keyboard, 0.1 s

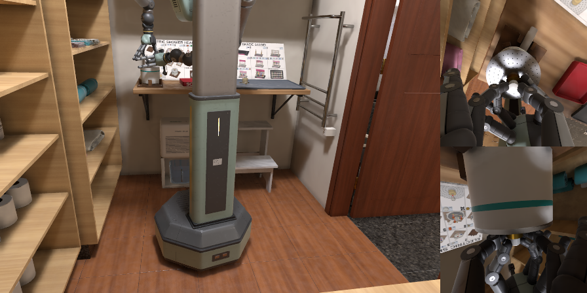R -426 217 1942, -77 26 58, -60 -1 -80, 28, tips 0 -22 146, 23 103 129, 0 23 147, -23 103 129. L -432 196 1944, 1 100 0, 84 0 55, 11, tips 0 15 144, 23 -93 138, 0 -14 146, -23 -93 138. Base. Camera 1220, 1 37 93, 100 -4 0

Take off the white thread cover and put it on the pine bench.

R> x19 thumb 0 11 -6 index 0 -2 1 middle 0 -16 -10 ring 0 -3 2 L> x11 index 0 -1 -1 ring 0 -1 -1
